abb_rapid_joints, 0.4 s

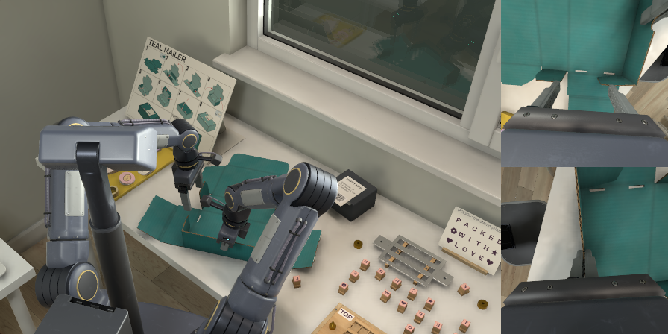R joints 3 36 24 114 -36 36 -43, 412 -59 54, 6 24 -97, 100 0 6, 3. L joints -1 45 26 83 -37 66 -50, 522 72 110, 1 -7 -100, -100 1 -1, 88. Torso joints 405. Base. Camera -648 -436 1343, 72 21 -66, 28 -96 0
T_ROB_R: MoveAbsJ [2.6,36.1,23.9,114.2,-36.3,36.4,-43.4], vmax, fine, tool0;
T_ROB_R: g_MoveTo 2.6;
T_ROB_L: MoveAbsJ [-0.9,45.4,26.4,83.1,-37.3,66.0,-50.3], vmax, fine, tool0;
T_ROB_L: g_MoveTo 88.0;
Set_torso [404.8];
Set_base [0.0,0.0,0.0];

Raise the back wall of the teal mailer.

T_ROB_R: MoveAbsJ [2.5,37.1,23.3,114.2,-36.8,35.7,-43.1], vmax, fine, tool0;
T_ROB_R: g_MoveTo 0.2;
T_ROB_L: MoveAbsJ [-2.7,57.8,24.7,61.4,-38.0,73.0,-58.6], vmax, fine, tool0;
Set_torso [403.8];
Set_base [0.0,0.1,0.0];
